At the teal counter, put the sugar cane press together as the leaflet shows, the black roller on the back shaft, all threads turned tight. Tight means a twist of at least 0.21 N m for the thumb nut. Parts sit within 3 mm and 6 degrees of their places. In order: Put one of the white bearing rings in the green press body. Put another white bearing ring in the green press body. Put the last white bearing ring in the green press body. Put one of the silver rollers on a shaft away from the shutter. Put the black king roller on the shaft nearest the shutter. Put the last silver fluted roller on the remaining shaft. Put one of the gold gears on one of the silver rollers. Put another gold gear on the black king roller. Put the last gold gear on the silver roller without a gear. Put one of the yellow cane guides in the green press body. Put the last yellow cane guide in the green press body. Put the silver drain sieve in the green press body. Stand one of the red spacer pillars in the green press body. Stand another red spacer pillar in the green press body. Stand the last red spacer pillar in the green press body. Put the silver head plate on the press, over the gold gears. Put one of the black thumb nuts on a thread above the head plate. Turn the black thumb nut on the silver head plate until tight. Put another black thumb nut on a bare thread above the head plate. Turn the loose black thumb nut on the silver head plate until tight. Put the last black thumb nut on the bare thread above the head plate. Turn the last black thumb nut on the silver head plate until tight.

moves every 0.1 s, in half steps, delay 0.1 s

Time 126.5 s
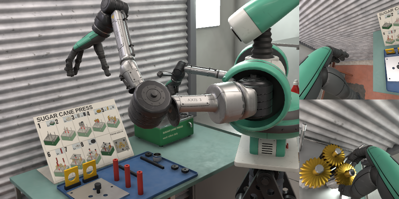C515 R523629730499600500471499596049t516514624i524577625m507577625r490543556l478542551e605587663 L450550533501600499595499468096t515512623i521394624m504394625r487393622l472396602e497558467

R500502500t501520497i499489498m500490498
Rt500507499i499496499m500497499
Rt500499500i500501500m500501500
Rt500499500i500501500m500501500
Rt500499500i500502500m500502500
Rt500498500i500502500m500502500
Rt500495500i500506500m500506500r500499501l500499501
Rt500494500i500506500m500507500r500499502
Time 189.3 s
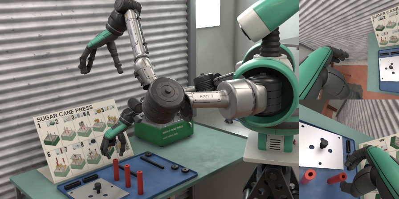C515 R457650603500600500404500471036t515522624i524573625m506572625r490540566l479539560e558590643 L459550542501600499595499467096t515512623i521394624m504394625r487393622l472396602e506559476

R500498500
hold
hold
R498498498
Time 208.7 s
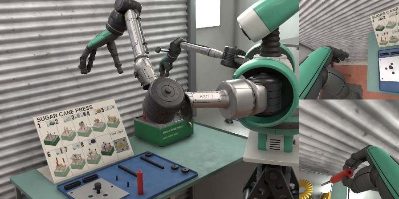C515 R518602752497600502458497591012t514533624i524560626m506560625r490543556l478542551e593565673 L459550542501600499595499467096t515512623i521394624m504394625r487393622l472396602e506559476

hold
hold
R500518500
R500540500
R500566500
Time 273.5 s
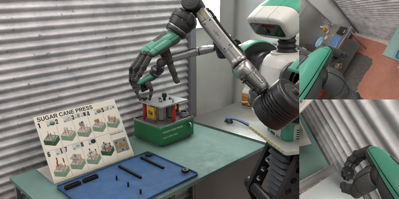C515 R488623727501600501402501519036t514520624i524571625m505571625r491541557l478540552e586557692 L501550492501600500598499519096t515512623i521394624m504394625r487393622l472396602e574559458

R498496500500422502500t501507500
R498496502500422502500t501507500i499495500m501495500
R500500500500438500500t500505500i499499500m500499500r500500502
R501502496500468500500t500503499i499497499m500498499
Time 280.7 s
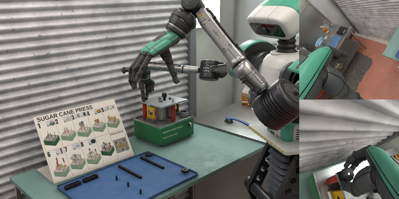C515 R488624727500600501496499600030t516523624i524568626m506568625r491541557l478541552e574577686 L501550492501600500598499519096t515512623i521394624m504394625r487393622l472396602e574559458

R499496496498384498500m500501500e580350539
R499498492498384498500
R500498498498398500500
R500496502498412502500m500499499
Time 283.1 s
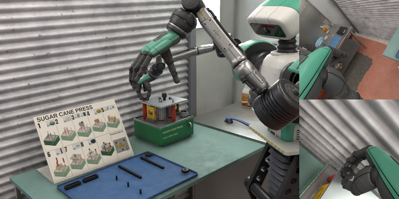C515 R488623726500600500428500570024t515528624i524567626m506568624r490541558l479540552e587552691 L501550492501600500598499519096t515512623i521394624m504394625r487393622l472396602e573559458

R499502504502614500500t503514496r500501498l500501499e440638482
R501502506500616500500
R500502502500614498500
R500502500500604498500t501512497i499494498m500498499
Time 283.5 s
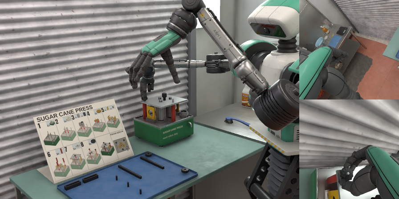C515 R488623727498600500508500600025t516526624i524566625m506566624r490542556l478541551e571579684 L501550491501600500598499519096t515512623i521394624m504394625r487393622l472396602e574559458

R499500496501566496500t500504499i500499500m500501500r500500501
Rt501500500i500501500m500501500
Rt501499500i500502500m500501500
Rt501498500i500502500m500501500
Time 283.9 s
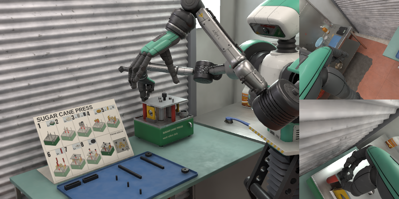C515 R488623727500600501536499593028t515525624i524568626m506568624r491542557l478541551e561582677 L501550492501600500598499519096t515512623i521394624m504394625r487393622l472396602e573559458

Rt501498500i500503500m500503500
Rm500502500
Rm500500501l500500501
Rt500499500i500501500m500500501r500499502
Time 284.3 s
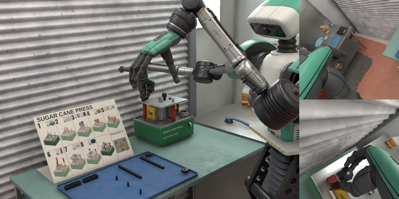C515 R488623726500600501536499593032t516524624i524571626m506570624r491542557l478541551e561582677 L501550492501600500598499519096t515512623i521394624m504394625r487393622l472396602e574559458

R500500502500490500500t499499500m500501501r500499506l500498505
R503500504500452500500l500499504
R503500504500414500500r500499504l501498504
R504498501500392500500m500501500r500499503l501499503e612420571
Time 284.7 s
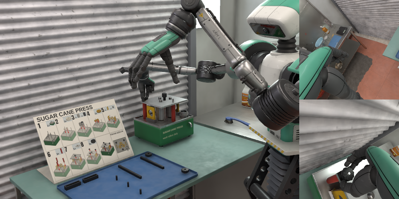C515 R488624727501600501516499599033t515523624i524571626m506571625r491541562l478539556e565582680 L500550492501600500598499519096t515512623i521394624m504394625r487393622l472396602e574559458

R502496498498386500500r499500502
R501498494498386500500e570344530
R499498492496390501500r500500501l500500501
R502498498496404501500r500500501
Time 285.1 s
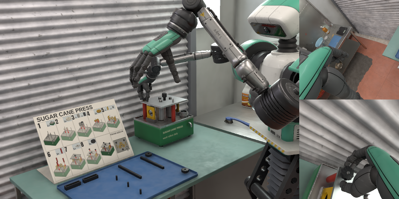C515 R488624726501600501434500575034t515523624i524571626m506571625r490540565l479538558e585555691 L501550492501600500598499519096t515512623i521394624m504394625r487393622l472396602e574559458

R498496502498416502500l500501501
R499496504498422502500
R501498504498424502500
R501498504498424502500
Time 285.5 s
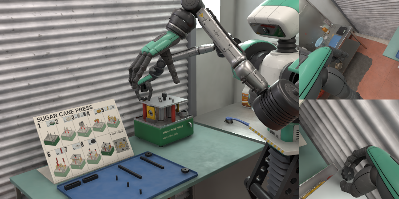C515 R488623727501600500404501529034t515523624i524571626m506572625r490540566l479539559e587554692 L501550492501600500598499519096t515512623i521394624m504394625r487393622l472396602e574559458

R500498500500424502500t500503500i500496500m500497500
R498496498500424502500t500504500i500494500m500495500
R496496501502422502500t500504500i500494500
R498500502500430500500t500504500i499499499m500501500
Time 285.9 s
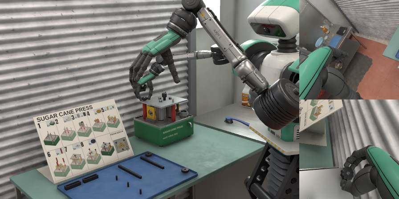C515 R488623727500600501403500477027t515525624i524568626m506568625r490540566l479539559e580567690 L501550492501600500598499519096t515512623i521394624m504394625r487393622l472396602e574559458

R502504498500458500500t500501500i499497499m500499500
R502502498500494498500t500508498i499494499m500497499r500500499l500500499
R502498502502534498500t501515496i499491498m500492497r500500497l501500497
R502498500502562500500t501517495i499491498m499492497
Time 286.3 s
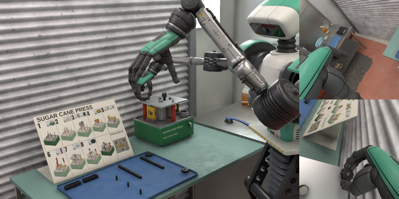C515 R488623727500600500405500468025t515526624i524566625m507566625r490540565l479539558e576570688 L501550492501600500598499519096t515512623i521394624m504394625r487393622l472396602e574559458

R504500497500574500500t501518495i499491497r500500497e572418526
R504502499500578500500i498490497r500500497l501500498
R502502500500578500500t504516496m500492498l500500498
R502502500500576500500r500500497l500500498
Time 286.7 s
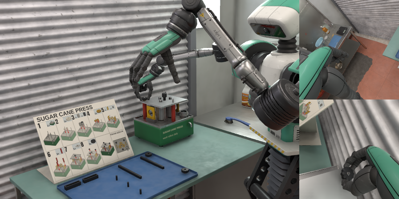C515 R488623727501600501402500520024t513527624i524566625m506567625r490540561l479539555e587556692 L501550492501600500598499519096t515512623i521394624m504394625r487393622l472396602e574559458

R502502500500576500500r500501497l500500498e504476499
R502502500500578500500
R502502498500584500500r500501498l500501498
R502502500502598500500
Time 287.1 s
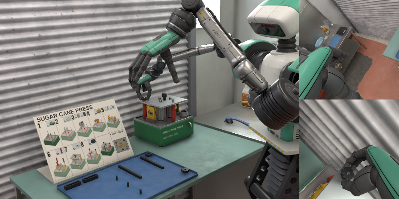C515 R488623727500600500426500567024t515528624i524566625m506567625r490541558l479540553e587553691 L501550492501600500598499519096t515512623i521394624m504394625r487393622l472396602e574558458

R500500500502610500500
R500500502502614500500t503515496r500501499l500501499
R500502502502616500500
R500502502502616498500
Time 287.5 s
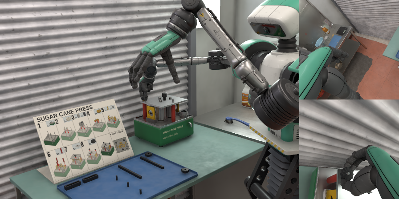C515 R488623727499600500493500600024t516526624i524565625m506565625r490542557l478541552e575576687 L501550492501600500598499519096t515512623i521394624m504394625r487393622l472396602e574559458

R499500496502594498500t501510498i499495499m500497499
R499500496502552498500t500502500i500501500m500501500
R502500498502498500500t500499500i500501500m500501500r500499500
R504500501502442500500i500502500m500501500
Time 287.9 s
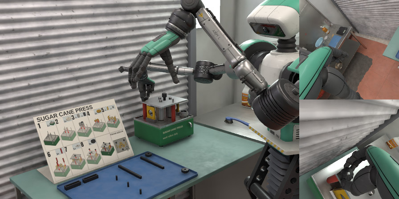C515 R488623727500600500532500595027t515526625i524567625m506567625r490542557l478541551e562582678 L500550492501600500598499519096t515512623i521394624m504394625r487393622l472396602e574558458

R505500503502404500500t500498500i500502500m500502500
R503498504500390500500t500498500i500503500m500503500
R500498498500386500500t499498500e586354550
R497500494498386498500t499498500
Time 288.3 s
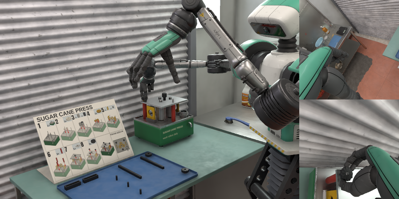C515 R488624727500600501462499592032t516523625i524570625m506570625r490541557l478541551e582566691 L501550492501600500598499519096t515512623i521394624m504394625r487393622l472396602e574559458

R502500498498394498500
R502498502498408500500t499497500
R501498504499418504500
R499498504499424504500t499499500
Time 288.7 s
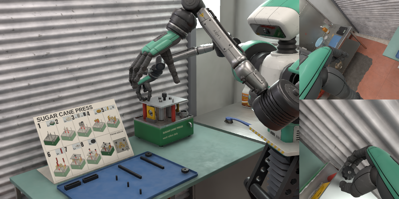C515 R488624726501600501413501549035t516521624i524571625m506571625r490541557l478541551e587552691 L501550492501600500598499519096t515512623i521394624m504394625r487393622l472396602e573559458

R501498504498426502500
R498496502498424502500
R498496500500422502500t500505500i500495500m501499500r500499509l501498508
R496496501500422502500i500499500m501500500
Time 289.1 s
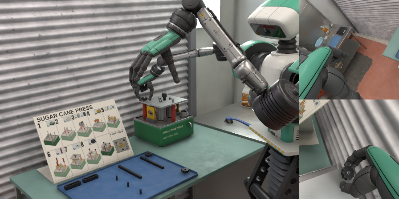C515 R488623727500600500400500506035t515521624i524571625m506570625r490541557l478541551e587557692 L501550492501600500598499519096t515512623i521394624m504394625r487393622l472396602e573559458

R499496504502422502500t500505500
R500502500500438500500t500505500
R501504496500468498500t500502500i500497500m500499500
R500500498502506498500t500508498i499494499m500495499r500501498l500500499
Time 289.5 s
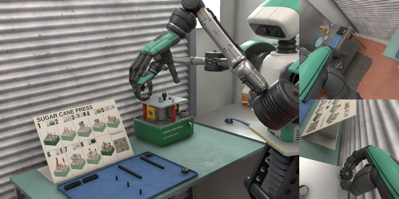C515 R488623727500600500409500459030t515525625i524569626m507570625r490540566l479539559e572572687 L501550492501600500598499519096t515512623i521394624m504394625r487393622l472396602e573559458

R502498502502542500500t501515496i499491498m499493498r500500497l500500497
R502500500502566500500t502517495i499492498m499493498
R502500498500574500500t502518495i499490498m499493498r500500497
R502502500500576500500t503516496r500500497l501501498e538432509
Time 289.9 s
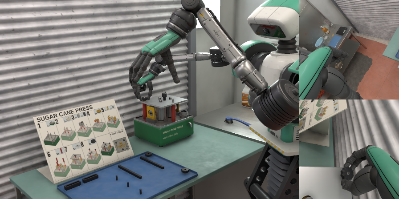C515 R488623727501600501400501496025t514528624i524567625m506568625r491540563l479539556e584561691 L501550492501600500598499519096t515512623i521394624m504394625r487393622l472396602e573559458

R500502500500576500500l501501498
R500502500500576500500i498490497r500500497l501501498
R500502498500576500500l500500498
R502502500500576500500r499501497l500500498
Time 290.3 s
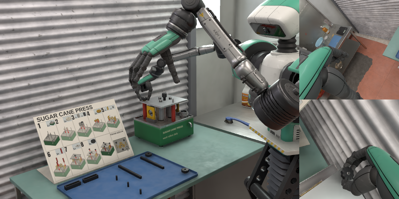C515 R488623727500600500411500546024t513528624i524566625m505567625r491540559l479540554e587552691 L501550492501600500598499519096t515512623i521394624m504394625r487393622l472396602e574559458

R500502500502584500500
R500502500502598500500l500501498
R500500502502608500500
R501500504502614500500t505516496r500501499l500501499e436646473
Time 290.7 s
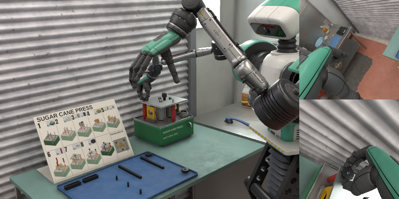C515 R488623726500600500457500590024t514528624i524566625m505567625r490541557l479541552e583563691 L501550492501600500598499519096t515512623i521394624m504394625r487393622l472396602e574559458

R501500504500616500500
R498500500502616498500
R500500498502590498500t501509498i499496499m500498499
R499500496502548498500t500501500i500501500m500501500
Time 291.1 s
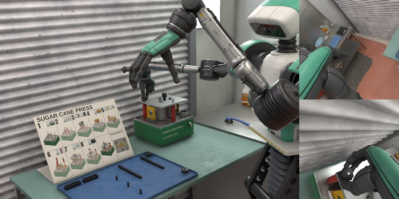C515 R488623727499600500524501597024t515527625i524566625m505566624r490541557l478541551e568581682 L501550492501600500598499519096t515512623i521394624m504394625r487393622l472396602e574559458

Rt501499500i500501500m500501500
R502500500502502498500t501498500i500501500m500501500
Rt501497500i500502500m500501500
Rt500497500i500503500m500502500
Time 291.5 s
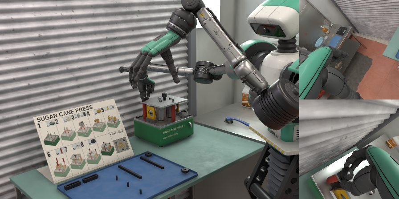C515 R488624727500600501536499593029t515524625i524568625m505568625r490541557l478541551e561582677 L501550492501600500598499519096t515512623i521394624m504394625r487393622l472396602e574559458

Rt500497500i500503500m500502500
Rr500499502l500499502
R500498500t500499500m501501500r500499504l501498503
R502498502500478500500i499500500l500498505
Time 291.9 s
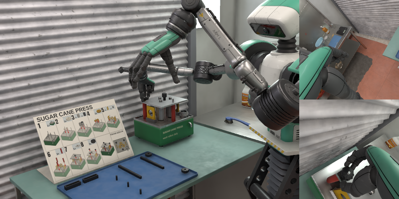C515 R488624726500600501536499593034t515522625i524571625m506570625r490541559l478540553e560582677 L501550492501600500598499519096t515512623i521394624m504394625r487393622l472396602e574559458

R503500504500436500500m501501501r500500506l500500504
R505500505500402500500l500500502
R505498503498388500500t500501500r500500504l500500502
R504498497498386500500m500502500e590348549
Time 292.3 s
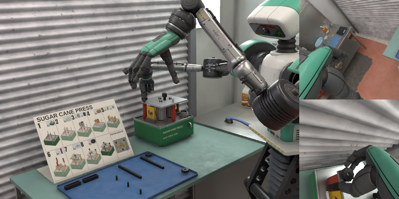C515 R488624727500600501480499598037t521518625i523571625m506570625r490540564l478540557e578574689 L501550492501600500598499519096t515512623i521394624m504394625r487393622l472396602e574559458

R501500496498386498500t493505499l500500502
R507500503498396500500t490505499m500501500l501500501
R510498508500408500500t488502499l501500501
R513496514500418500500t484500500m500499500
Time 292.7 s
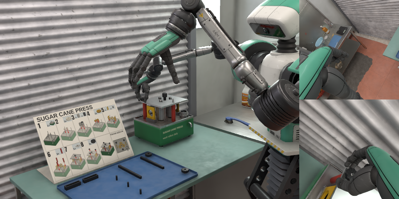C515 R486624724501600500420500560030t528526624i523571625m506572625r490540565l479539559e586553691 L500551491501600500598499519096t515512623i521394624m504394625r487393622l472396602e574559458

R513496518500422500500t481497500
R504498509498424502500t494498500
R499500504500424502500t502498500m500499500
R496498499500422502500t504504501r500500501l500500501
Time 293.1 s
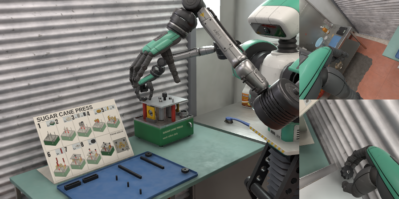C515 R489624728501600501401501512034t512523624i524572626m506572625r490540565l479539559e587558692 L501550493501600500598499519096t515512623i521394624m504394625r487393622l472396602e573559458

R495496497500422502500
R498496500502422502500
R502500500500440500500t501501500i500499500m500499500
Rt500506498i500497499m500497499r500500499l500500499
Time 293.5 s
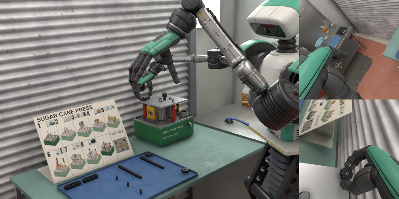C515 R488623727499600501407500462031t515525625i523571625m506571625r490540566l479539560e574571687 L501550492501600500598499519096t515512623i521394624m504394625r487393622l472396602e573559458

R500502502502510498500t501512497i500494499m500494499r500500497l500500497
R500500502502546498500t502518494i499492498m500492497l501500497
R502500498500568500500t501517495r500500497
R501502496500574500500t501517495i499493498r500500497l501501498
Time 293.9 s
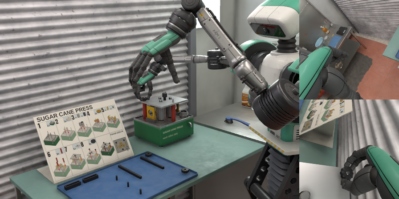C515 R488623727501600501401501485025t515528624i524568625m506568624r490540563l479539557e582565691 L501550492501600500598499519096t515512623i521394624m504394625r487393622l472396602e573559458

R500502498500576500500t502516496m499494498l500500498e542436507
R500502498500576500500t503515496m499493498r500500497l500500498
R500502498500576500500r500500497l500500498
R500502498500574500500
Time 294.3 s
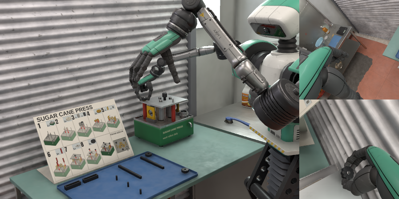C515 R488623727501600500407500536025t514529624i524568625m506568624r490540560l479540554e588553692 L501550492501600500598499519096t515512623i521394624m504394625r487393622l472396602e574559458

R498502498500574500500t504515496r500501497l500501498
R498502498502584500500
R498502500502600500500
R498500502502610500500i499492499r499501499l500501498
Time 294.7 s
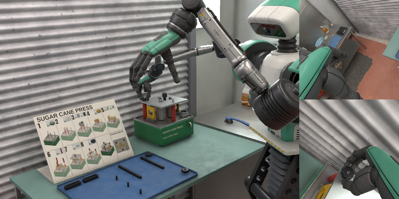C515 R488623726500600500442500581025t514529624i524569625m506569625r490541557l479541552e585557691 L501550492501600500598499519096t515512623i521394624m504394625r487393622l472396602e574559458

R499500506502614500500e430650470
R499502506502616500500
R498502502502616498500r500501499
R498500498502588498500t501509498i499498499m500498499
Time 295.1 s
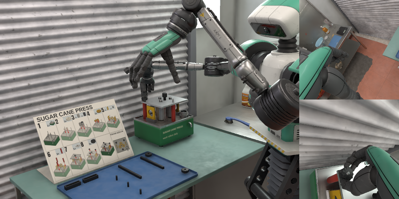C515 R488624727499600500517500599025t515527624i524567625m506566624r490542557l478542551e568581682 L501550491501600500598499519096t515512623i521394624m504394625r487393622l472396602e574559458

R500500498501544496500t501501500i500501500m500501500r500499500
R500502502502486498500t501499500i500501500m500501500r500499501
R505502503500434498500t501498500i500502500m500501500
R507500505500400500500t501498500i500503500m500502500e611444574
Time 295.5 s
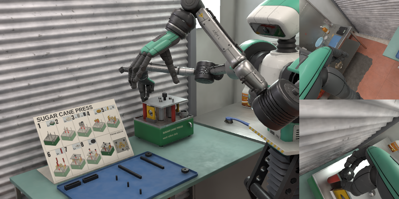C515 R487624727500600501516499599029t515525624i524569625m505568624r490541557l478542551e567582682 L500550492501600500598499519096t515512623i521394624m504394625r487393622l472396602e574559458

R505498503500388500500i500502500
R504498497500386498500
R503498495500386498500t492504499i500499500m500502501e552350517
R504498501498394498500m500502500
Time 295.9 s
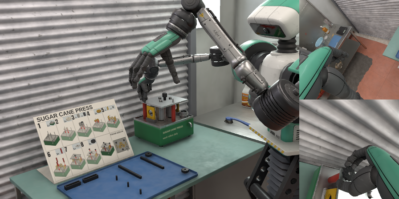C515 R487624725501600501442500581033t526524624i524571625m505572625r490541557l478542551e584557691 L501550491501600500598499519096t515512623i521394624m504394625r487393622l472396602e574559458

R510496510498410500500
R511496516500420502500t486499500m500498499
R513496518502424502500t482497500
R506498511500422502500t485498499m500498500
